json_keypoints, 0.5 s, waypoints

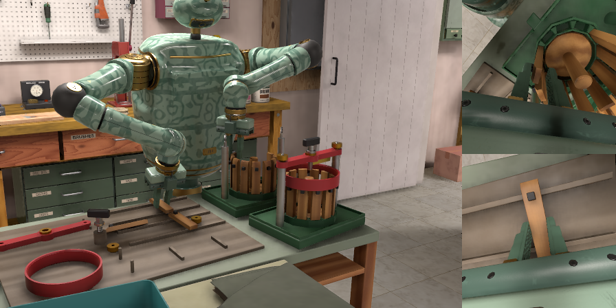R 293 -287 34, -32 4 -95, 12 99 0, 24. L 323 -30 146, -1 -1 -100, 91 41 -1, 24. Base. Camera 1511 -1031 570, -74 62 -26, 64 77 1
{"right": {"points": [331.2, -291.2, 147.7, 290.2, -308.4, 34.1, 295.5, -264.8, 34.1]}, "left": {"points": [324.0, -28.6, 265.7, 343.0, -20.6, 145.4, 302.9, -38.5, 145.9]}, "base": [0.0, 0.0, 0.000]}

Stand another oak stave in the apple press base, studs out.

{"right": {"points": [357.7, -332.1, 239.7, 322.9, -295.1, 130.6, 334.6, -279.2, 134.1]}, "left": {"points": [332.7, -19.0, 377.1, 348.9, -38.2, 257.7, 320.2, -70.0, 267.0]}, "base": [0.0, -0.1, 0.000]}
